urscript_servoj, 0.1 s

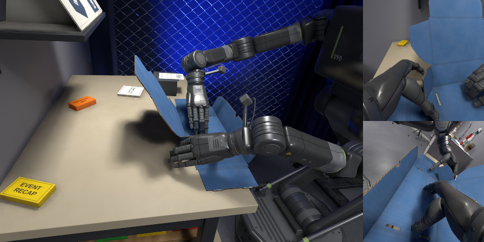R joints 68 19 -68 59 97 -68 -55, 549 -37 815, -7 4 -100, 8 100 4, 96, tips 14 -13 122, 21 106 124, 4 107 124, -13 107 122, -28 105 102. L joints 32 11 -7 82 40 -58 19, 623 143 831, 16 -61 -77, -99 -9 -13, 96, tips 18 30 115, 21 -77 126, 4 -106 125, -14 -121 117, -32 -112 97. Torso joints 269. Base. Camera 780 648 1234, -19 -84 -50, -98 18 8
servoj([1.1876, 0.3341, -1.1786, 1.0378, 1.6904, -1.1806, -0.9634]) # right
rq_move(0) # right
set_thumb([0.014, -0.013, 0.122]) # right
set_index([0.021, 0.106, 0.124]) # right
set_middle([0.004, 0.107, 0.124]) # right
set_ring([-0.013, 0.107, 0.122]) # right
set_little([-0.028, 0.105, 0.102]) # right
servoj([0.5635, 0.1996, -0.1185, 1.4330, 0.6899, -1.0085, 0.3249]) # left
rq_move(0) # left
set_thumb([0.018, 0.030, 0.115]) # left
set_index([0.021, -0.077, 0.126]) # left
set_middle([0.004, -0.106, 0.125]) # left
set_ring([-0.014, -0.121, 0.117]) # left
set_little([-0.032, -0.112, 0.097]) # left
set_torso([0.269])
set_base([0.000, 0.000, 0.0000])

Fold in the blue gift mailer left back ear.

servoj([1.1688, 0.3259, -1.1801, 1.0087, 1.6928, -1.1718, -0.9849]) # right
rq_move(18) # right
set_thumb([0.012, -0.007, 0.123]) # right
set_middle([0.001, 0.105, 0.126]) # right
set_ring([-0.013, 0.107, 0.121]) # right
servoj([0.5456, 0.2059, -0.1910, 1.4236, 0.6825, -0.8791, 0.4089]) # left
set_thumb([0.017, 0.031, 0.115]) # left
set_torso([0.268])
set_base([0.000, 0.000, 0.0002])
